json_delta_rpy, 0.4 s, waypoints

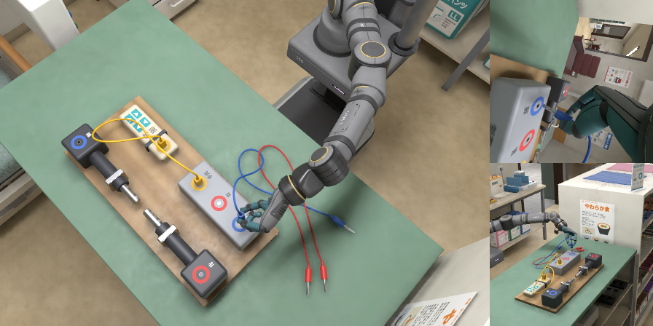R 695 217 137, 41 -70 -59, 87 50 1, 4, tips 14 27 104, 13 51 105, 6 38 54. Base. Camera 872 382 996, -29 -27 -92, -70 71 1

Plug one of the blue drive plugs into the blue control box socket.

{"arm": {"position": {"x": 0.7, "y": 0.6, "z": -2.5}, "rotation": {"roll": -2.0, "pitch": 0.1, "yaw": 0.0}, "grip": 0.00, "thumb": {"thumb_x": 0.0, "thumb_y": 5.7, "thumb_z": -1.7}, "index": {"index_x": 1.0, "index_y": -5.5, "index_z": -2.0}, "middle": {"middle_x": 0.0, "middle_y": 0.0, "middle_z": 0.2}}, "base": {"forward": 0.1, "left": 0.3, "turn_left": 0.0}}
